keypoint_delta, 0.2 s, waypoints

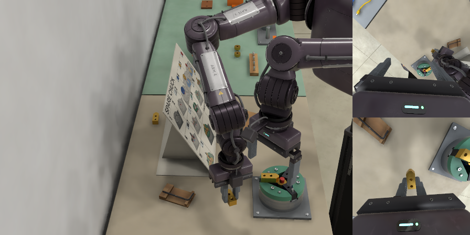R 97 1047 989, 0 100 0, 94 1 33, 22. L 175 794 839, 0 100 0, -63 0 78, 110. Base. Camera 1161, -3 61 79, 100 5 0

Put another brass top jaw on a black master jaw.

R546491514523500508482499495 L500500500 B500500500
